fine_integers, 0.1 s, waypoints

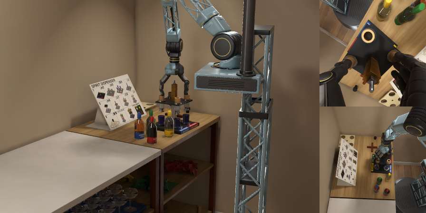R 424 -333 222, 0 2 -100, 94 34 1, 119, tips 0 -72 175, 30 69 178, 0 70 178, -30 69 179. Base. Camera -310 2367 827, 28 -93 -24, -96 -29 1
42396,-33253,22170,-17969,-25639,-224,11922,0,-7216,17529,3034,6868,17775,0,7036,17757,-3034,6903,17852,0,0,0

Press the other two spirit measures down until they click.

42459,-33273,26890,-17937,-25604,-160,11389,0,-7119,17636,3034,6956,17775,0,6765,17912,-3034,6939,17847,1,-1,0
